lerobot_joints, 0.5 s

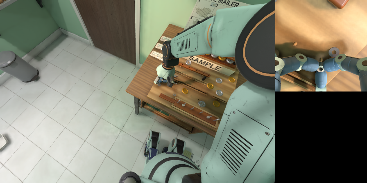R joints -24 23 110 -7 38 -53, 398 187 26, 0 0 -100, 12 99 0, 8, tips 0 -13 132, 10 6 132, -10 6 132. Torso joints 169. Base. Camera 37 227 615, 39 12 -91, 29 -96 0
{"j1.pos": -24.1, "j2.pos": 22.8, "j3.pos": 109.5, "j4.pos": -7.5, "j5.pos": 38.2, "j6.pos": -53.4, "grip.pos": 6, "thumb_x.pos": 0.0, "thumb_y.pos": -13.0, "thumb_z.pos": 132.2, "index_x.pos": 10.2, "index_y.pos": 6.2, "index_z.pos": 132.4, "middle_x.pos": -10.0, "middle_y.pos": 5.6, "middle_z.pos": 132.3, "t1.pos": 168.7, "forward.pos": 0.0, "left.pos": 0.0, "turn_left.pos": 0.0}

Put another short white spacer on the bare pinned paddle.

{"j1.pos": -21.6, "j2.pos": 15.6, "j3.pos": 115.5, "j4.pos": -6.6, "j5.pos": 39.0, "j6.pos": -50.7, "grip.pos": 0, "thumb_x.pos": 0.0, "thumb_y.pos": -10.4, "thumb_z.pos": 130.7, "index_x.pos": 5.6, "index_y.pos": 3.5, "index_z.pos": 129.9, "middle_x.pos": -7.0, "middle_y.pos": 3.6, "middle_z.pos": 130.3, "t1.pos": 168.8, "forward.pos": 0.0, "left.pos": 0.0, "turn_left.pos": 0.0}
